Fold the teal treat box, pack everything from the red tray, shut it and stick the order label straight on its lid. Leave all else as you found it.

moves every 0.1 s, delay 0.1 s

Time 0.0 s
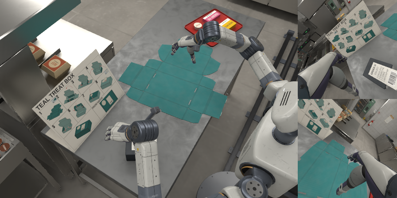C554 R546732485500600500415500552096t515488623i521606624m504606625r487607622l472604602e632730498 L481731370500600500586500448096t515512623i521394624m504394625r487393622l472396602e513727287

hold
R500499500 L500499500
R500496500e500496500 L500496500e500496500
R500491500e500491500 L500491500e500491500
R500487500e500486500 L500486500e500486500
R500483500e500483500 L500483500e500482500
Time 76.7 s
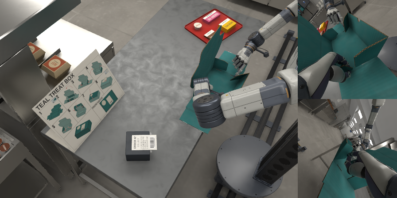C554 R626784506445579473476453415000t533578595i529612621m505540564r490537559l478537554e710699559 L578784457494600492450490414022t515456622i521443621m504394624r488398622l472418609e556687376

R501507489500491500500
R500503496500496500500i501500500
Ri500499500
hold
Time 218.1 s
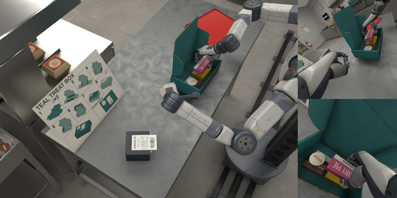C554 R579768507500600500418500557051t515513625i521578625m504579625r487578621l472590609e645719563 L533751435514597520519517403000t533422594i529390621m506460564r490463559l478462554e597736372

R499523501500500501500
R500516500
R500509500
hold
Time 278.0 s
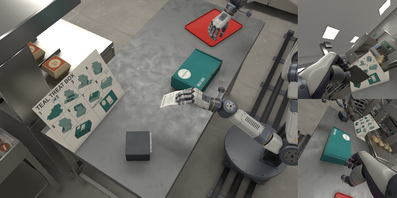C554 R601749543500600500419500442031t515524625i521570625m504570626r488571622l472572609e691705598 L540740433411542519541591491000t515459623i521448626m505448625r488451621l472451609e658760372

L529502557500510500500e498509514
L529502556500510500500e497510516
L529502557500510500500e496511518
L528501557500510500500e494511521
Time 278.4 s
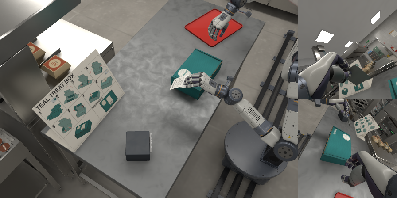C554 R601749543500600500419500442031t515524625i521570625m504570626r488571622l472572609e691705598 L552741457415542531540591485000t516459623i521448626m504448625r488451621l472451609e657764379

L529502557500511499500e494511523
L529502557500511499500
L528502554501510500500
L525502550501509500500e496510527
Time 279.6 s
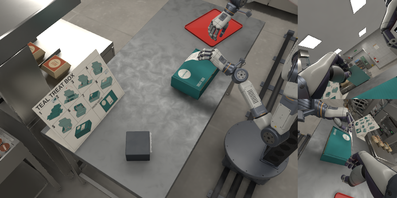C554 R601749543500600500419500442031t515524625i521570625m504570626r488571622l472572609e691705598 L572742499425542551535591476000t516459623i521448626m504448625r488451621l472451609e653773399

R499500499 L503517498500499500500t502487495
R494500495500499500500 L505523497e522500500
R488500489500497500500 L505523496500499500500e515498495
R477500479500494500500 L506522496e513497494
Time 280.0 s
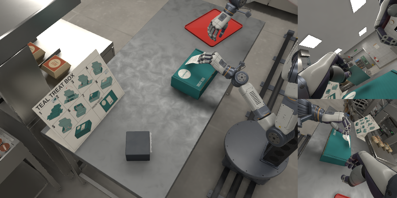C554 R600749542500600500419500441031t515524625i521570625m504570626r488571622l472572609e690706598 L574749498424542550535591476000t515459623i521449626m504448625r488451621l472451609e659773400

R468500471500492500500 L506519495e514497494
R462500465500490500500 L507517494
R461499464500490500500 L507516494
R460499463500490500500 L507514495
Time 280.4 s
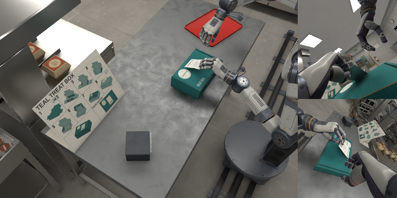C554 R586749529501600500427500431031t515524625i521570625m504570626r488571622l472572609e674707591 L577757496424542550535591477000t515459623i521449626m504448625r488451621l472451609e664771397

R460499463500490501500e453498467 L506512496
R460499463500490501500e456497464 L506511496e504497493
R463501466500491501500e461498463 L505510496e506497495
R473506472500493501500 L503506497e504499497
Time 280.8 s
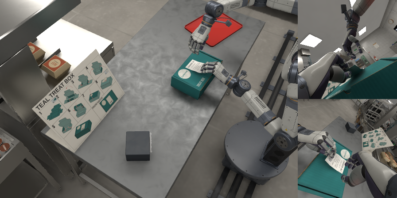C554 R570749513501600500438500422031t515524625i521570625m504570626r488571622l472572609e655706577 L580762494424542550535591477000t515459623i521449626m504448625r488451621l472451609e666770393

R482512480500495501500
R493521488500497500500
R500527493
R504527496
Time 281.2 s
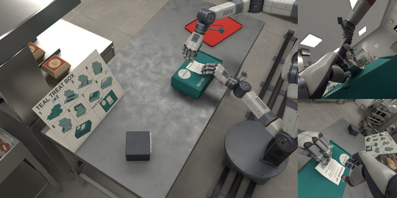C554 R564756505501600500444500417031t515524625i521570625m504570626r488571622l472572609e646709566 L580763494424542550535591477000t515459623i521449626m504448625r488451621l472451609e667770393

R504523497
R503518498
R502514499
R501511500
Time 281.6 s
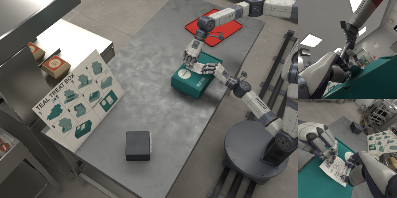C554 R565765504500600500443500418031t515524625i521570625m504570626r488571622l472572609e647714565 L580763494424542550535591477000t515459623i521449626m504448625r488451621l472451609e667770393

R501509500
R501508500
hold
hold
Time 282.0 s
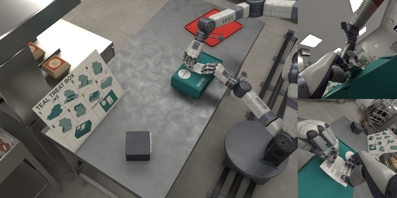C554 R565766504500600500443500418031t515524625i521570625m504569625r488571622l472572609e648716565 L580763494424542550535591477000t515459623i521449626m504448625r488451621l472451609e666770393

Lt501494498i500505498m500503499
Lt499500500i500501500m500501500
Rm500501500 Lt500502500i500498500m500498500r500498500l500498500
Lt500504500i500496500m500495500r500495500l499496500
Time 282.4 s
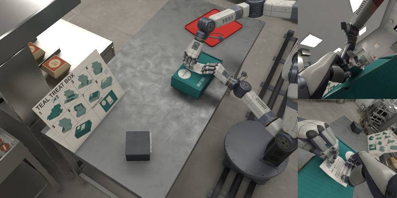C554 R565766504500600500443500418031t515524625i521570625m504569625r488571622l472572609e647715565 L580763494424542550535591477000t515460624i521448626m504447626r488451621l472451609e666770393

Rt500500499 Lt500511500i500486500m500488500r500488500l500487500
Lt500517500i500484500m500487500r500485501l500483500
Lt500516500i500489500r500487501l500487500
Lt500512500l500491500
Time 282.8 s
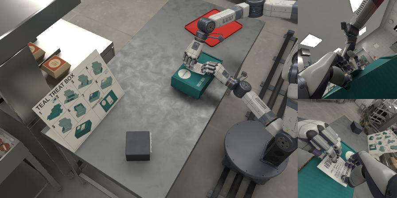C554 R565766504500600500443500418031t515523624i521569625m504569625r488571622l472572609e647716565 L580763494424542550535591477023t515473624i521434626m504435625r488437621l472436609e666770393

Rt500507499i500497499m500499500 Lt500510500r499497500l501495500
Rt501513498i500494499m500498500 Ll501497500
Rt501518496i500492498m500496499
Ri500494499 L501502500r500499500
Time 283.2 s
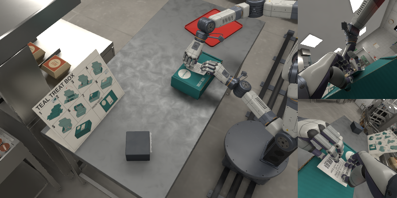C554 R565766504500600500443500418022t515530623i521565624m504569624r488571622l472572609e648716565 L580762494424542550535591477028t515475623i521432626m504433625r487433622l473430609e666770393

Rt500505499i500498500 Lt499509501
Rt499485504i500508502m500503502 L501501500
Ri500510503m500504503
Ri500511503m500505503 L502502499t499507502
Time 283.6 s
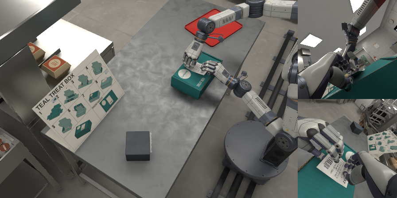C554 R565766504499600499443499418017t516534622i521564624m504567624r488571622l472572609e648716565 L580762494424542550535591477029t515477624i521432626m504433625r487432622l473430609e667770393

Rt499490502i500510502 L503502498
Rt499492501m500504502 L503502497
Rt499492501i500508501 L504502496
Rt499492502i500507501m500505502 L506502495t500506500
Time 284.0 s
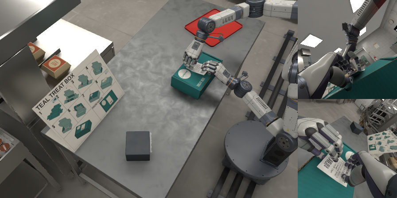C554 R565766504499600499443499418028t515526624i521570626m504568625r488571622l472572609e648716565 L581762493424542550535591477030t515477625i521432626m504433625r487432622l473430609e667770392

Rt500493501 L506501495
Rt500494501 L506500496t500505500
Ri501502500 L507498496t500504500
Ri501501500 L507497495t500502500
